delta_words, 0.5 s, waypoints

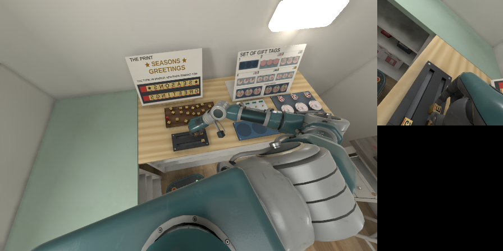R 38 656 266, 1 100 0, -99 1 -15, 4, tips 15 33 124, 16 59 126, 7 44 64, -10 42 57, -22 42 52. Base. Head -20 64. Camera 1521, 0 90 44, 100 0 0

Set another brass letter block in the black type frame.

R left 4 down 15 near 11 tipaway 0 close 4t501511497i501490496m500501499r499501500l500500500
